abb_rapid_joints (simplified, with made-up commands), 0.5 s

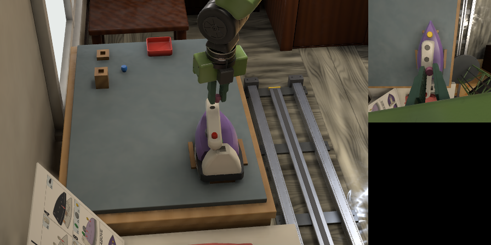R joints -1 20 130 -7 26 45, 627 -7 163, 7 -6 -100, -62 -79 0, 16. Torso joints 586. Base. Camera 70 962 1054, 42 -63 -65, -83 -55 0
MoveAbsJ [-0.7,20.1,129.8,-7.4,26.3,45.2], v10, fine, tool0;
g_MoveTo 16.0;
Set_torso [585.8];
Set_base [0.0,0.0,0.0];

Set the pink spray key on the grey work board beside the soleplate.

MoveAbsJ [-5.5,25.5,122.0,-9.4,28.0,51.6], v200, fine, tool0;
g_MoveTo 9.5;
Set_base [-0.1,0.0,0.0];
